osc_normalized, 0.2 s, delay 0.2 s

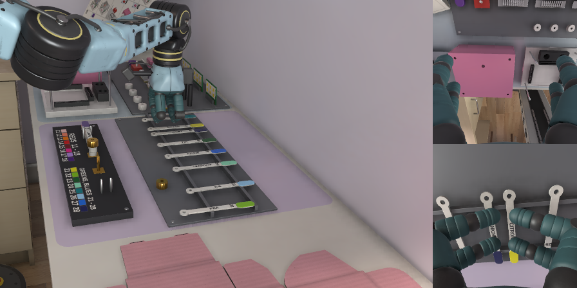R 530 -148 808, -1 -1 -100, 10 99 -1, 7, tips 19 -12 109, 19 12 109, -19 11 109, -19 -12 109. L 499 247 1023, 0 0 -100, 0 -100 0, 112, tips 19 66 131, 19 -66 131, -19 -66 131, -19 66 131. Base. Camera 243 -1046 1216, 38 82 -43, 92 -38 8

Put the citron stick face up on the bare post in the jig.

[0.002, 0.002, -0.006, 0.001, 0.003, 0.015, 0.87, 0.000, 0.000, 0.000, 0.000, 0.000, 0.000, 0.000, 0.000, 0.000, 0.000, 0.000, 0.000, 0.000, 0.000, 0.000, 0.000, 0.000, 0.000, -1.00, 0.000, 0.000, 0.000, 0.000, 0.000, 0.000, 0.000, 0.000, 0.000, 0.000, 0.000, 0.000, 0.000, 0.000, 0.000]
